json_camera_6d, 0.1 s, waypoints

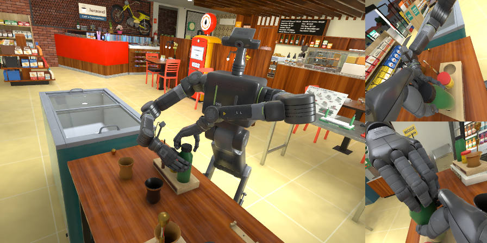R 14 189 1015, 76 43 49, 34 38 -86, 58, tips 16 12 125, 22 84 126, 4 86 125, -13 85 122, -28 81 109. L 21 120 987, -10 91 40, 94 22 -27, 60, tips 15 -9 124, 21 -84 126, 4 -85 126, -13 -85 121, -28 -87 109. Base. Camera 703, 10 -92 -38
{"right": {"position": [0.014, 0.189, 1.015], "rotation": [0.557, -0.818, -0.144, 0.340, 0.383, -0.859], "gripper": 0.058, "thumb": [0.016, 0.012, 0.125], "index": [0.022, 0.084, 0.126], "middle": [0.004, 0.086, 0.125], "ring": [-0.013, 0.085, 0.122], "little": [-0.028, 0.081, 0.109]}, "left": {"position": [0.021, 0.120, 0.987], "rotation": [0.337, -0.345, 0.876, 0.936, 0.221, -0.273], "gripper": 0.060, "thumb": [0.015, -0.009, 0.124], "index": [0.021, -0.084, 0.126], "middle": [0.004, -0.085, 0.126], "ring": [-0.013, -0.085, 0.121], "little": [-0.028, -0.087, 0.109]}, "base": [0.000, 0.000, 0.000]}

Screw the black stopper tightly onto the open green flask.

{"right": {"position": [0.013, 0.189, 1.015], "rotation": [0.553, -0.820, -0.149, 0.338, 0.385, -0.859], "gripper": 0.043, "thumb": [0.016, 0.048, 0.116], "index": [0.020, 0.065, 0.123], "middle": [0.005, 0.074, 0.124], "ring": [-0.013, 0.079, 0.122], "little": [-0.028, 0.081, 0.109]}, "left": {"position": [0.019, 0.119, 0.988], "rotation": [0.029, -0.397, 0.918, 0.995, 0.102, 0.013], "gripper": 0.060, "thumb": [0.015, -0.009, 0.124], "index": [0.021, -0.084, 0.126], "middle": [0.004, -0.085, 0.126], "ring": [-0.013, -0.085, 0.122], "little": [-0.028, -0.087, 0.109]}, "base": [0.000, 0.000, 0.000]}
